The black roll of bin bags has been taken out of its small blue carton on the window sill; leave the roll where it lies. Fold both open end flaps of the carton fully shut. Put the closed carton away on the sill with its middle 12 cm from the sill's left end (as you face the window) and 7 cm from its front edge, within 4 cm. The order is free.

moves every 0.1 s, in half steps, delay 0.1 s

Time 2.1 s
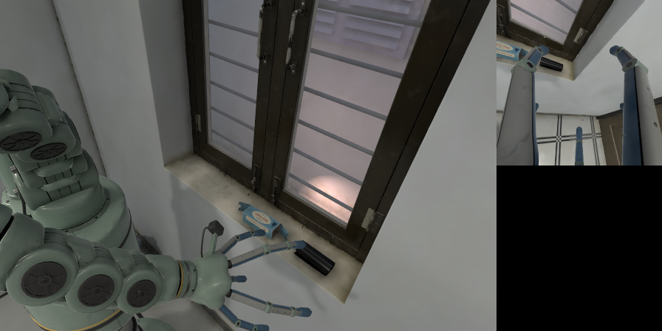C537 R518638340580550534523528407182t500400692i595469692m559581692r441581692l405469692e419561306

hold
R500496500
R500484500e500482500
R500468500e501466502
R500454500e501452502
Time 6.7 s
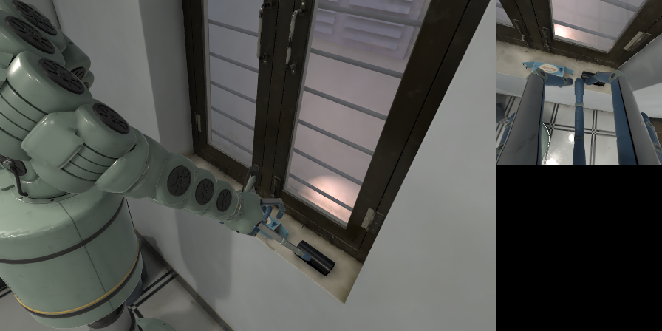C537 R519647387548575545520541411120t500470691i528491691m578608674r521471657l373459674e455553325

R501536552503502503500r501498493e524538529
R500532546r501498493e535526531
R498534546503500501500r501499493e533526531
R500534550506502499500r501499493e531532530
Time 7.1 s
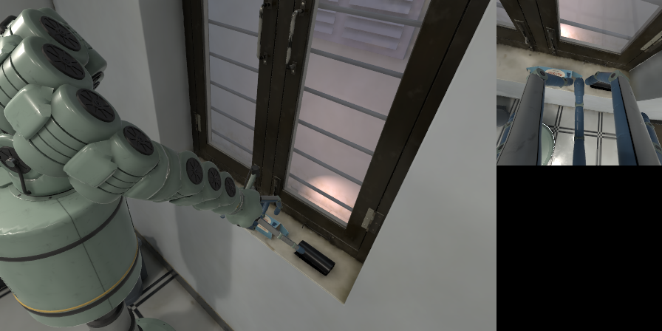C537 R519654396546576546519543412122t500470691i528491691m578608674r523469649l373459674e460558330

R497532554509502500500r501499493e529532531
R496534556511502500500r501499493e530536533
R497536558513502499500r500499493e529542536
R497540563516502497500r500500493e529544537
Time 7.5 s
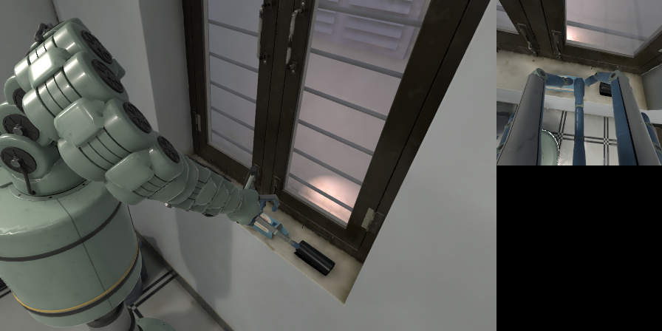C537 R519661407547573550518547414123t500470691i528491691m578608674r524467640l373459674e466565336

R496542565519504498500r500500493e533550545
R498544562521504498500r500500493e545550553
R502546554521506498500r500500493e557548560
R505538541520506496500r500500493e554546555
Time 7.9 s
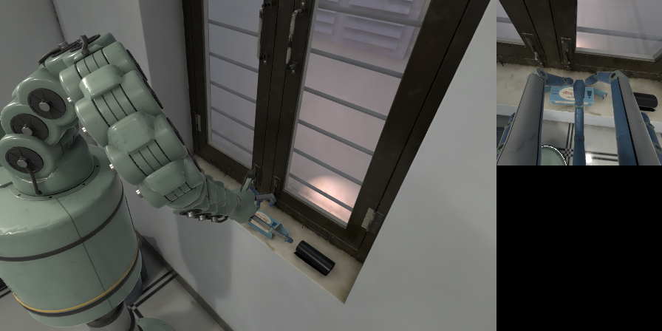C537 R518671422549564559517560421123t500470691i528491691m578608674r524467629l373459674e476578348

R506528528515506495500r500500493e535540541
R503516512r500501493
Rr499501494
R502500499r499501494
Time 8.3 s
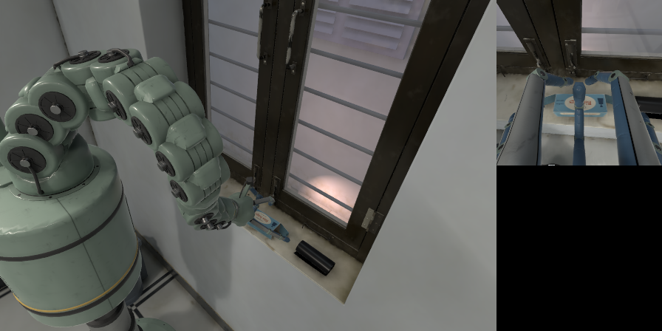C537 R519675428551558563516566427123t500470691i528491691m578608674r524467621l373459674e481583354

hold
R502500499
R506504504
R515510513502500499500
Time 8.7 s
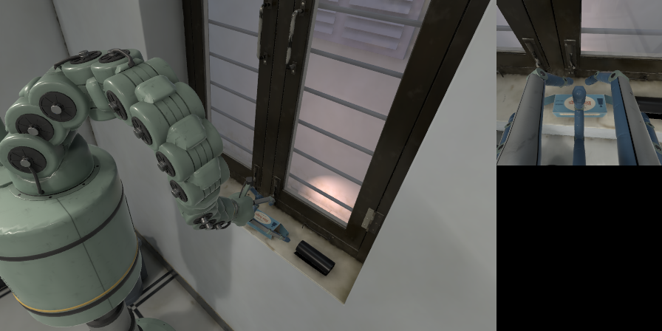C537 R519675427552558563516566426122t500470691i528491691m578608674r523468616l373459674e481583354

R521520524
R523532527
R517538525
R515532520
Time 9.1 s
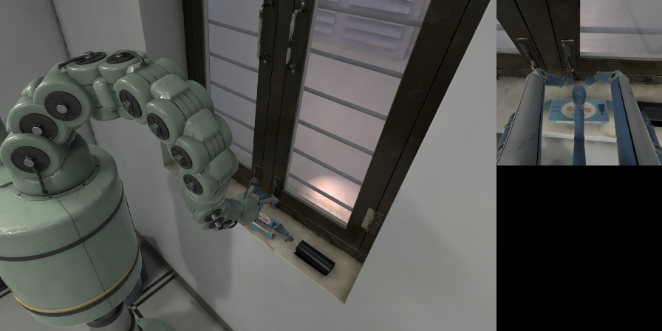C537 R523680432551557564516567427122t500470691i528491691m578608674r523468615l373459674e486587366

R512524512
R506518508
R502512506
hold
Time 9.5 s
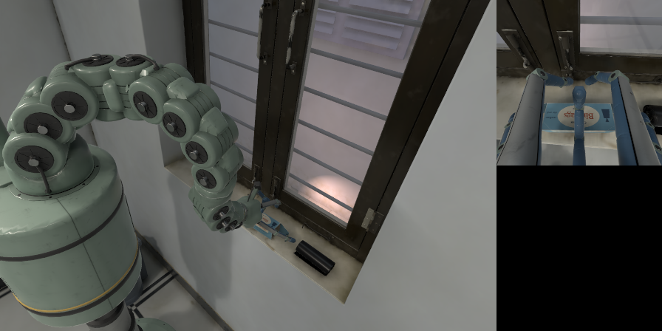C537 R525685435552557564516567427122t500470691i528491691m578608674r523468615l373459674e488590371

hold
hold
hold
Rm497496504l505502504
Rm495493505l508502505
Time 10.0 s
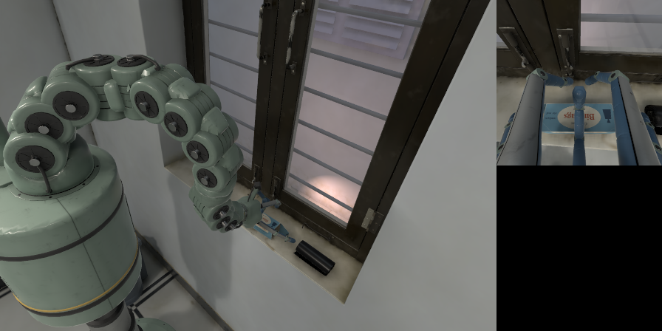C537 R525685435552557563516566427122t500470691i528491691m578607674r523468615l373459674e488590372

Rm495493505l508503505
Rm495493505l508503505
Rm495493505l508503505
Rm495493504l508503504
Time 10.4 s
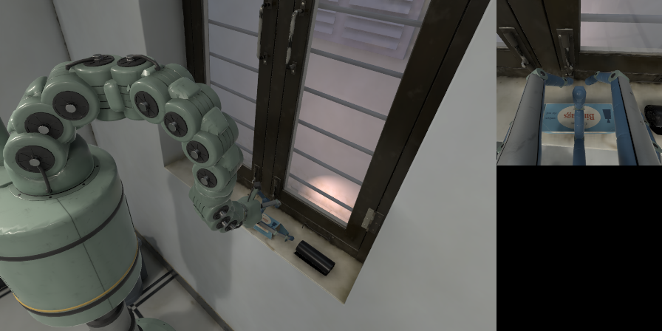C537 R525685435552557563516566427115t500470691i528491691m572599680r523468615l383462680e488590372

Rm495493504l508503504
Rm495493504l508503504
Rm495493504l508503504
Rm495493504l508503504
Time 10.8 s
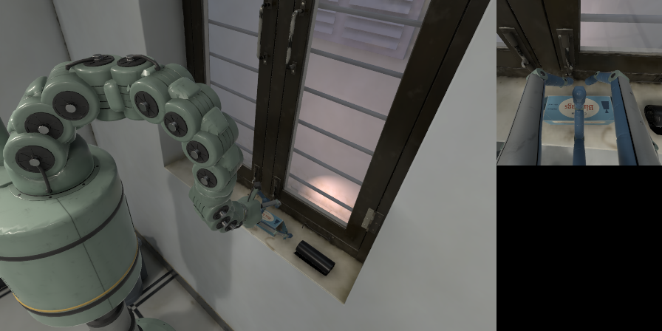C537 R525685435552557563516566427108t500470691i528491691m566591685r523468615l393465685e488590372

Rm495493503l508503503
Rm495493503l508503503
Rm495493503l509503503
Rm495493503l509503503
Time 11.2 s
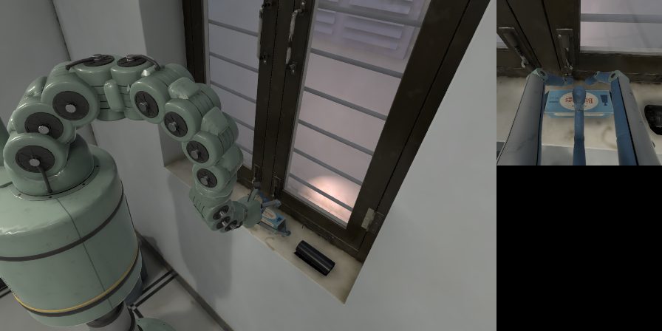C537 R525685435552557563516566427101t500470691i528491691m560582689r523468615l403468689e488590372

Rm495493503l509503503
Rm495493502l509503502
Rm495493502l509503502
Rm495493502l509503502
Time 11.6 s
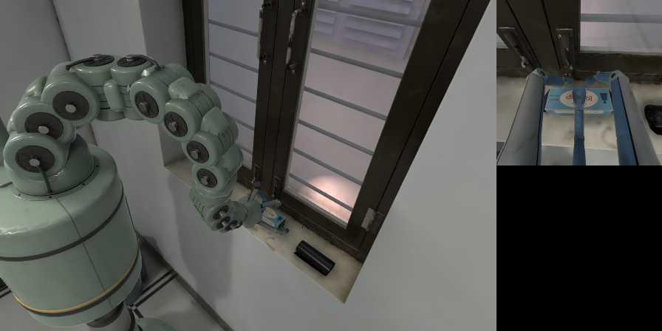C537 R525685435552557563516566427094t500470691i528491691m553573693r523468615l414472693e488590372

Rm495493502l509503502
Rm495493502l509503502
Rm495493501l509503501
Rm495493501l509503501
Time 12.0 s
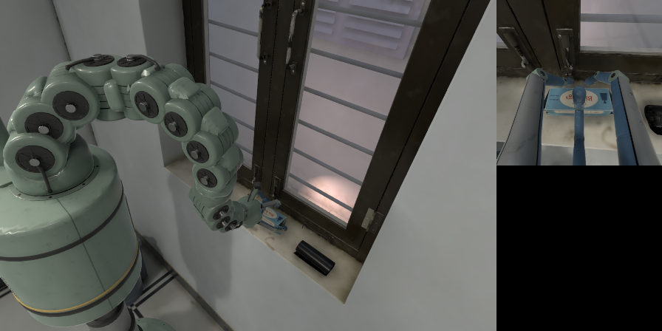C537 R525685435552557563516566427086t500470691i528491691m546564695r523468615l427476695e488590372

Rm495493501l509503501
Rm495493501l509503501
Rm495493501l509503501
Rm495493501
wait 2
Rm495493501
R500496500
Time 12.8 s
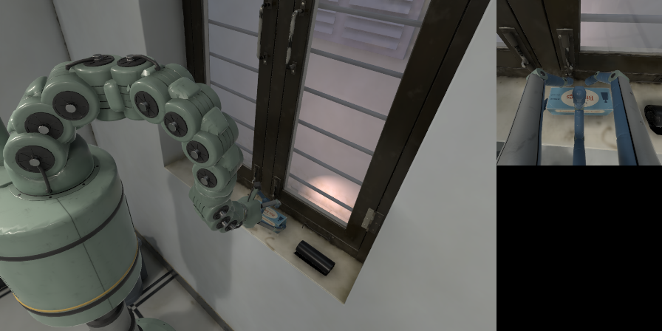C537 R525685435552557563516566427082t500470691i528491691m543559696r523468615l433478696e488590372

R496486500
R488476498
R480472500
R478476505
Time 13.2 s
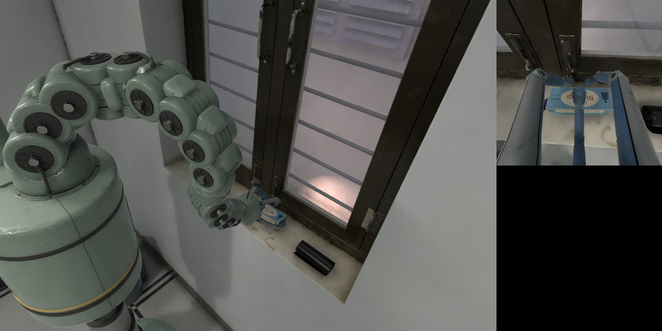C537 R523681435552558563516566427082t500470691i528491691m543559696r523468615l433478696e486587368

R489486505
hold
hold
hold
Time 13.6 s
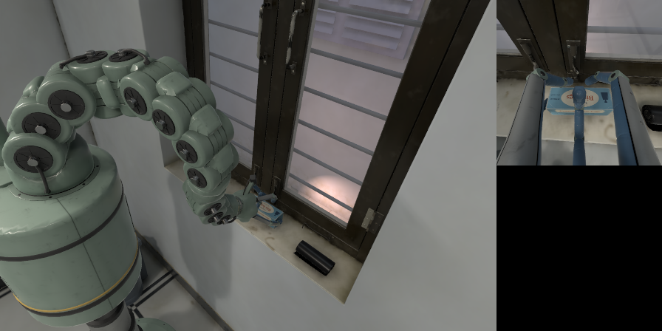C537 R522680435552557563516566427082t500470691i528491691m543559696r523468615l433478696e485585367

R482498514
R462496532
R440494552497502503500
R428494564
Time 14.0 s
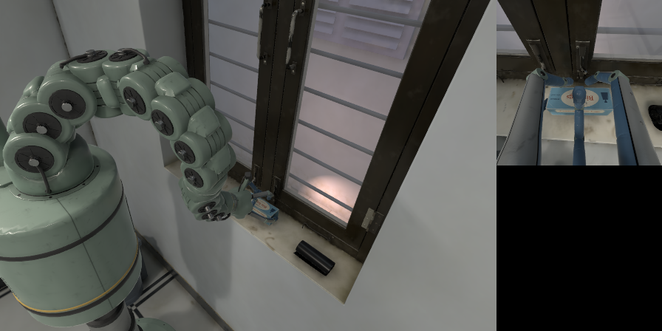C537 R515679441552558562515566426082t500470691i528491691m543559696r523468615l433478696e482586369

R422496571497500503500
R419500570497500503500
R422498571e487512586
R420498572499500503500e484510599
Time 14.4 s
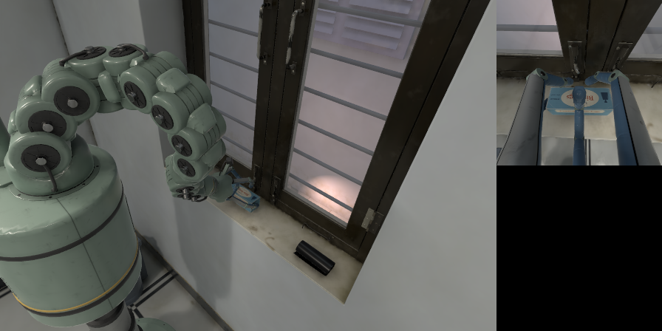C537 R500678454551561560513564424082t500470691i528491691m543559696r523468615l433478696e478588378

R423498573500502500500
R423498573
R422500571e454506614
R424502572e445496633
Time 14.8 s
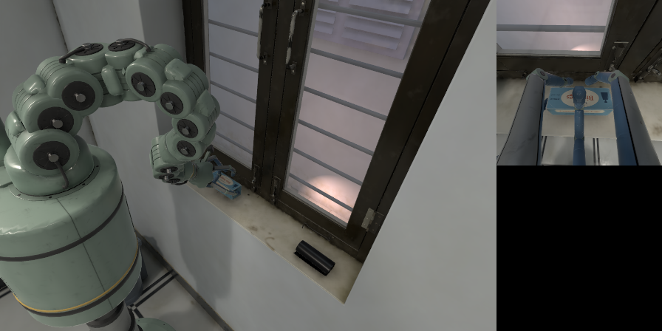C537 R484678468552562560512564424082t500470691i528491691m543559696r523468615l433478696e472590398

R423502575501502497500e426490646
R421502574501504497500e406486641
R426504571505504496500e391490635
R429508568505502496500e380492624
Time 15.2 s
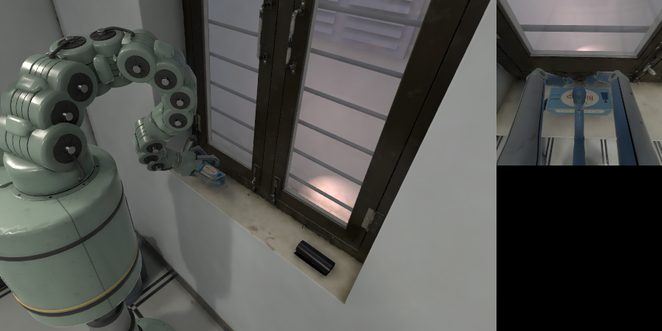C537 R468678484553560560512565425082t500470691i528491691m543559696r523468615l433478696e458588426

R435512561503502497500e376494606
R442514552503504497500e375494589
R459520537e394502568
R474526525e419510549
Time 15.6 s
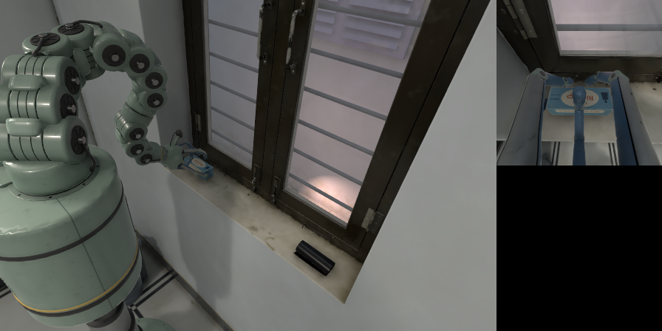C537 R456681496554557561513567427082t500470691i528491691m543559696r523468615l433478696e434587448

R490522513e448512527
R495518504e470510515
R498510501e485506506
hold
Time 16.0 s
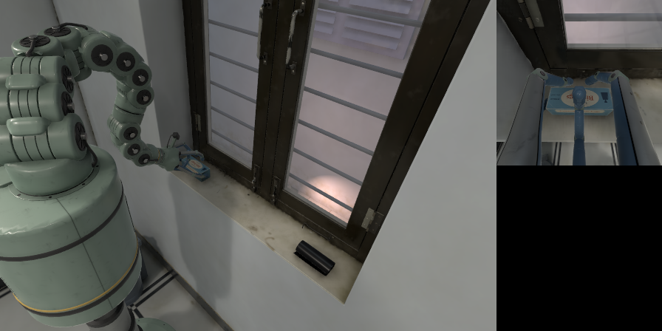C537 R454685498555557561512567427082t500470691i528491691m543559696r523468615l433478696e421590455

hold
Rt500493500i505498500m503504499l494498499
R502502499t500491502i508497502m504506499l492497499
Rt500491501i508497501m505507498l491497498
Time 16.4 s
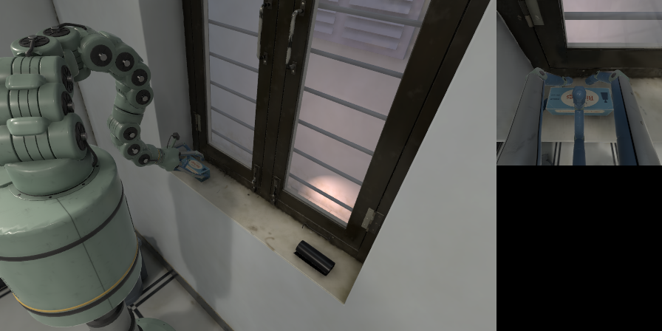C537 R454685498555557561512567426086t500466691i530490692m544561696r523468615l431478696e421590455

Rt500491501i508497501m505507498l491497498
Rt500491501i508497501m505507498l491497498
Rt500491501i508497501m504505498l493498498
Rt500491500i508497501l495498498
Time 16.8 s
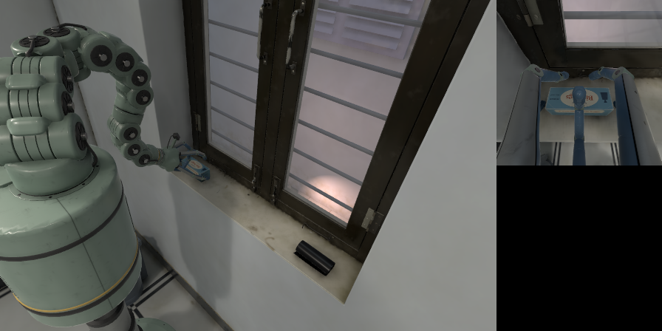C537 R454686498555557561512567426101t500454693i541487693m551570693r523468615l419474693e421590455

Rt500491500i509497500
Rt500491500i509497500m500500499l499500499
Rt500491499i509497500m500500499
Rt500490500i509497500
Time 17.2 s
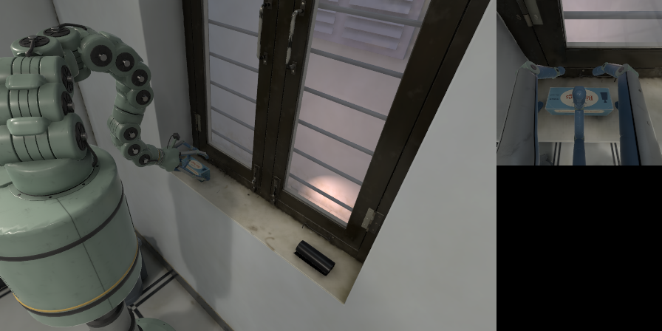C537 R454686498555557561512567426111t500441693i553483694m552571692r523468615l416473692e421590455

Rt500491500i509497500
Rt500491499i509497500
R496486495496500502500t500486498i514495497
R488460488492500506500
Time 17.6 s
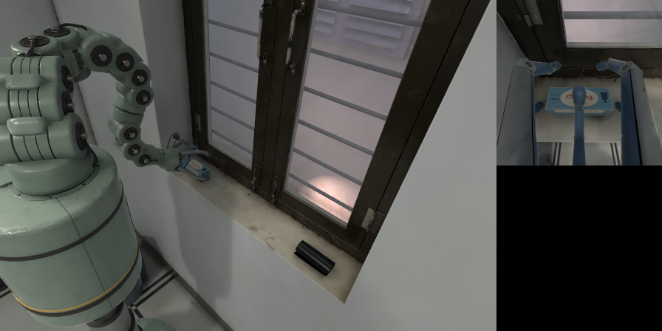C537 R454685498555557561512566426119t500430692i563479694m552571691r523468615l416473692e421590455

R488434477488500512500
R490416467486500517500
R499416463484498518500i501500500
R507430466487498515500
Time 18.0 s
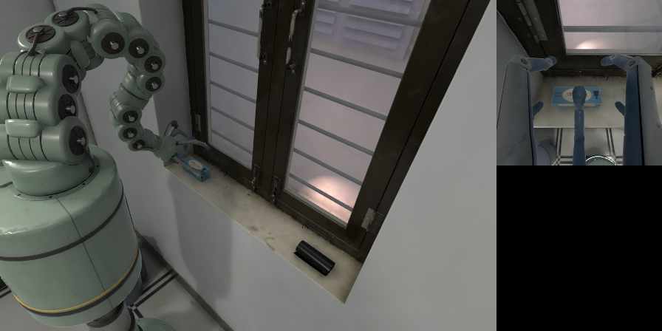C537 R451670491549569554505559419125t500421691i573476691m552571691r523468615l416473692e436570448

R511454476491498508500
R507480486
Re483476516
hold
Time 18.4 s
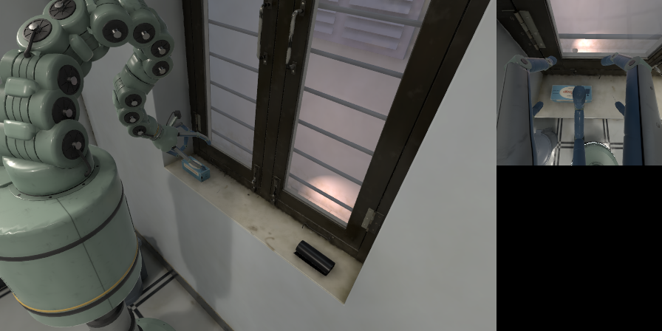C537 R452664487546573551504556417125t500421691i573476691m552571691r523468615l416473692e441561445

hold
hold
Rt500509500i494502500m490486500r489515537l517505500
Rt500502500i499500500m493490500r439584576l512504500
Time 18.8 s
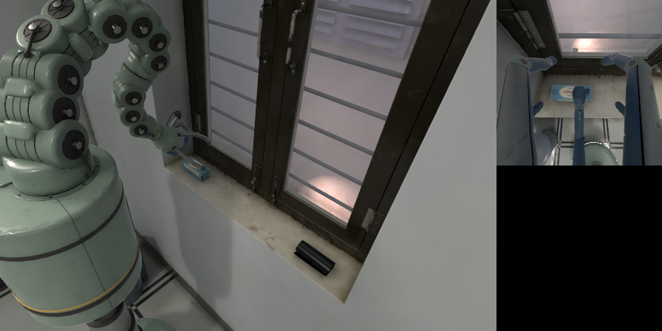C537 R452664488546573551504556417120t500423691i572477691m550568692r522470623l420474692e438560447

Rt500494500i506498500m498498500r439584569l503501500
Rt500488500i513496500m507509500r447572533l489496500
Rt500487500i516495500m510513500r470541501l484495500
Rt500486500i516495500m510514500r482524499l485495500
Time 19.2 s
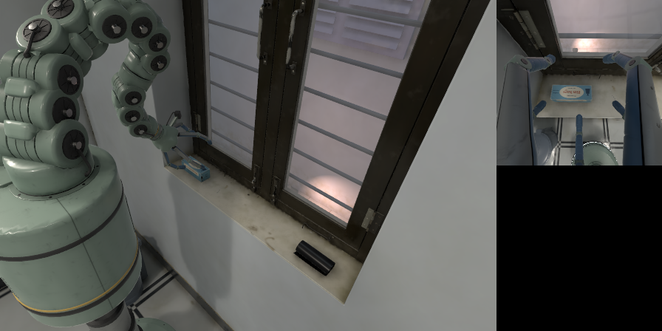C537 R452664488546573551504556417145t500416691i580474691m549568692r460555693l420474692e438560447

Rt500490501i512496500m508511500r485520499l487496500
Rt500494501r492511499
Rt500497501
Rt500495499
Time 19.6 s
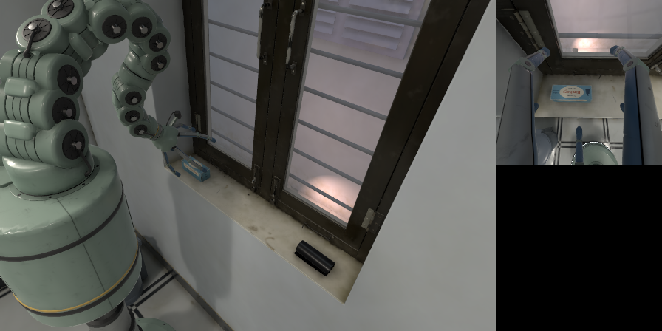C537 R452664488546573551504556417182t500403692i595469691m559582692r442580692l404469692e438560447

Rt500497499
hold
hold
hold
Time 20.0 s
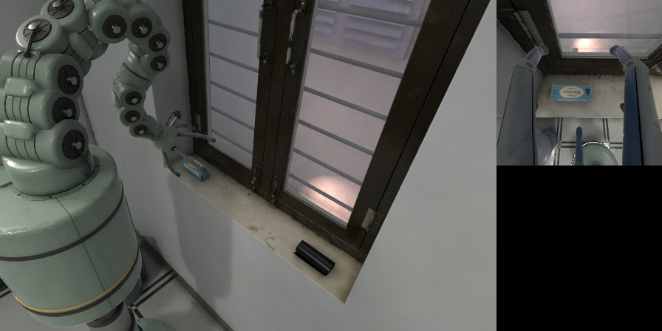C537 R452664488546573551504556417182t500400691i595469691m559582692r441581691l404469692e438560447

hold
hold
hold
hold
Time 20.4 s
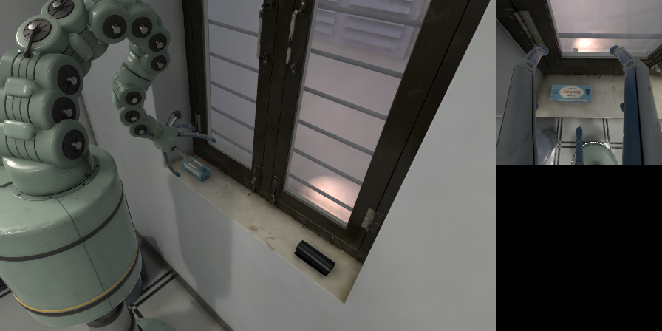C537 R452664488546573551504556417182t500400691i595469691m559582692r441581691l404469692e438560447

hold
hold
hold
hold
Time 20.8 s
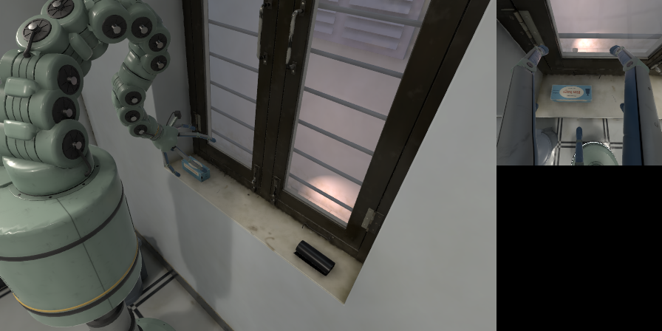C537 R452664488546573551504556417182t500400691i595469691m559582692r441581691l404469692e438560447

done
